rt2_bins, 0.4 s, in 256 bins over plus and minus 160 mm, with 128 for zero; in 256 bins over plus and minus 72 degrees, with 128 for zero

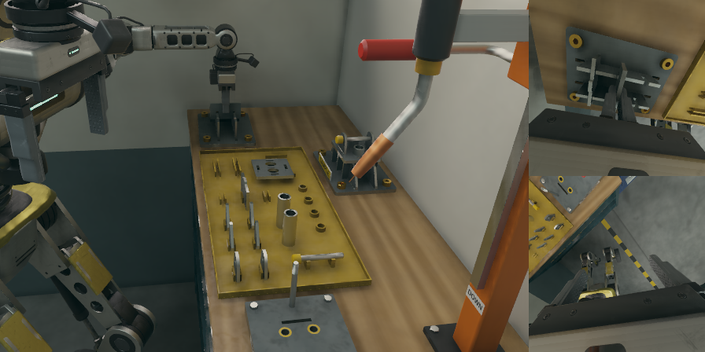R 350 -257 396, 0 0 -100, 0 -100 0, 110. L 213 639 74, 1 0 -100, 40 -92 0, 6. Base. Camera 683 -681 653, -22 84 -50, 96 27 4

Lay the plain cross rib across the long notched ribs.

0 128 128 128 128 128 128 0 127 128 121 128 128 128 255 128 128 128
